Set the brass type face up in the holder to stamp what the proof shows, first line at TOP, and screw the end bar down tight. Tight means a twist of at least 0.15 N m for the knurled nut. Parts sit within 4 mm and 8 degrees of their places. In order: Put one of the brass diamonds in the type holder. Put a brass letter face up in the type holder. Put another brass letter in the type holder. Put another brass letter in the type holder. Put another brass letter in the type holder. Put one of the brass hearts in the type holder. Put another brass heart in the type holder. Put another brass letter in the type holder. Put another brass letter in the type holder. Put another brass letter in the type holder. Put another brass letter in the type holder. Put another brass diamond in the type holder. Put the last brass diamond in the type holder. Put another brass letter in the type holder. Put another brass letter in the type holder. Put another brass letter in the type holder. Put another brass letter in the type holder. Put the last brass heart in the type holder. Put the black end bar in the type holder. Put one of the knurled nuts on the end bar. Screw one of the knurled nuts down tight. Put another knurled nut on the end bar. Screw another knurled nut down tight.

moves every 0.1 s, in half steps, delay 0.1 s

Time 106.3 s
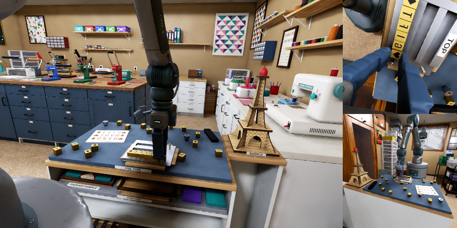C518 R492577382499600496516504599021e471429342

hold
hold
hold
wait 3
R500486498
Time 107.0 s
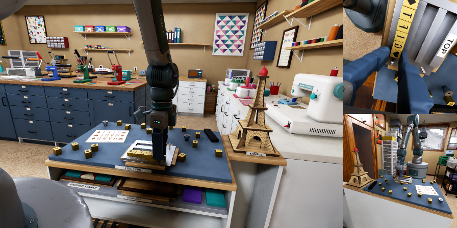C518 R492577382499600496516504599024e471429342

R500474498
R498460500
R494456501500502500505
R473468507502514500500
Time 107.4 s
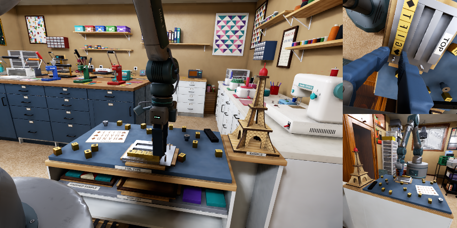C518 R492572382499600496516504599024e470427339

R447488511502528500500
R414498518502544500500
R388498524502558499500
R375496526502564499500
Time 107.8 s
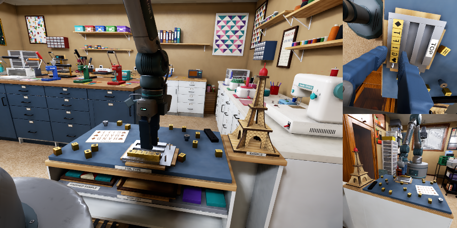C518 R482568384499600497535503594029e463424338

R374496527503566501500
R377498526503566501500
R381500525503566500500
R395506522503558500500
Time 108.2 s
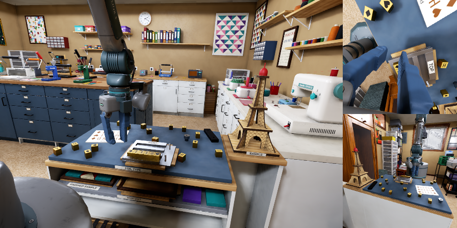C518 R456568390500600499575501566029e449423340

R414512519502546501500
R440516513501532503500
R462516507501520503500
R483510500502510501500
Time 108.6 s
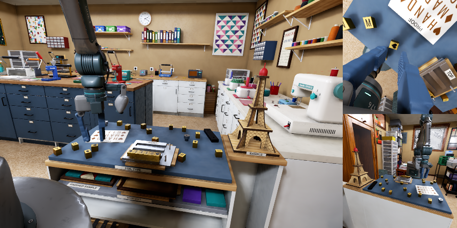C518 R437571394501600499593500536029e439425344

hold
R501498498
hold
hold
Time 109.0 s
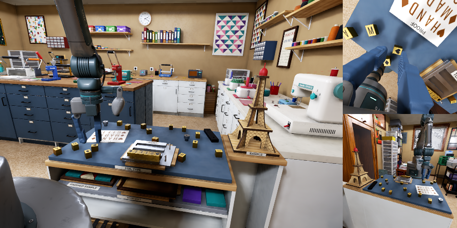C518 R435572395500600500595500532029e437426345

hold
R503496497
hold
hold
hold
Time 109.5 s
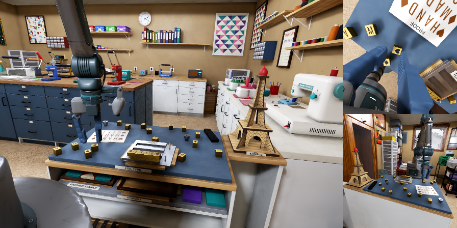C518 R435572395500600500595500532029e438426345

R503504505
R502508511499498502500
R503510510
R501510503
